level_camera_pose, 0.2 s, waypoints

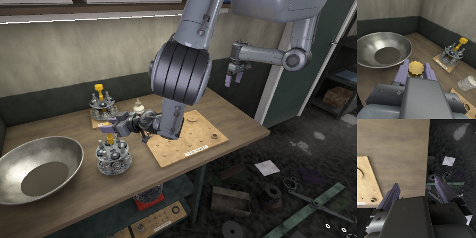R 361 517 1098, 0 100 0, 77 0 64, 94. L -256 476 585, -87 36 33, 35 -1 94, 40. Base. Camera 1519, 2 60 80, 100 -4 0
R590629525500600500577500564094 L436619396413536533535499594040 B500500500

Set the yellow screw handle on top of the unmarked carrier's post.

L436619396413536532535499594030
